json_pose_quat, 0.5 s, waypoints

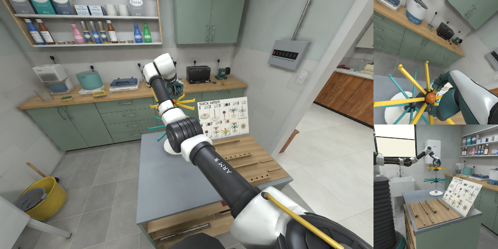R 695 -253 382, -2 1 -100, 77 -64 -2, 41, tips 15 18 125, 24 74 125, 6 74 125, -10 42 60, -22 40 53. Base. Camera 72 -40 692, 72 -34 -60, -43 -90 0
{"arm": {"position": [0.695, -0.253, 0.382], "rotation": [0.007, -0.905, -0.425, 0.008], "gripper": 0.041, "thumb": [0.015, 0.018, 0.125], "index": [0.024, 0.074, 0.125], "middle": [0.006, 0.074, 0.125], "ring": [-0.010, 0.042, 0.060], "little": [-0.022, 0.040, 0.053]}, "base": [0.000, 0.000, 0.000]}

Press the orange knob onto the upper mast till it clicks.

{"arm": {"position": [0.678, -0.284, 0.415], "rotation": [0.008, -0.905, -0.425, -0.002], "gripper": 0.045, "thumb": [0.015, 0.016, 0.125], "index": [0.024, 0.077, 0.125], "middle": [0.006, 0.076, 0.125], "ring": [-0.010, 0.041, 0.065], "little": [-0.022, 0.039, 0.059]}}
